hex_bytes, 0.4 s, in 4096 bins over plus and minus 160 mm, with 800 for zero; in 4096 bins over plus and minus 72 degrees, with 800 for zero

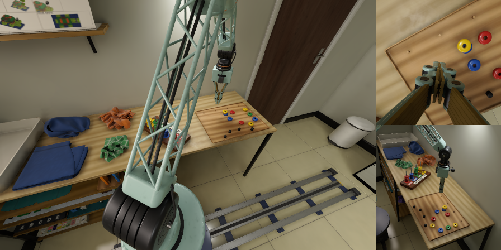R 220 574 852, 1 100 0, 95 -1 -30, 0. Base. Head -108 44. Camera 727, 0 69 72, 100 0 0

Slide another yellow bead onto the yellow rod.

8748B1858802801797C5C800800800800800
